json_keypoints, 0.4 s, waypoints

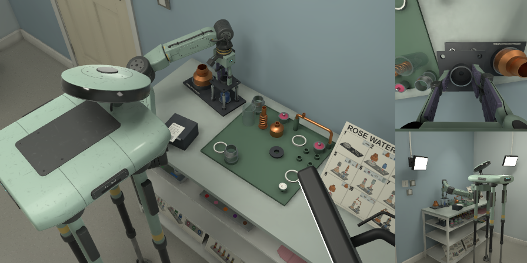R 741 146 152, 0 -1 -100, 8 100 -1, 45. Base. Camera -257 -909 1442, 41 53 -75, 74 -67 -7
{"arm": {"points": [740.6, 146.9, 272.0, 737.8, 113.6, 152.2, 743.3, 178.7, 151.8]}, "base": [0.0, 0.0, 0.000]}

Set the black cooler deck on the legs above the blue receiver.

{"arm": {"points": [742.8, 152.0, 260.5, 741.0, 123.7, 140.5, 745.6, 179.8, 140.4]}, "base": [0.0, 0.1, 0.000]}
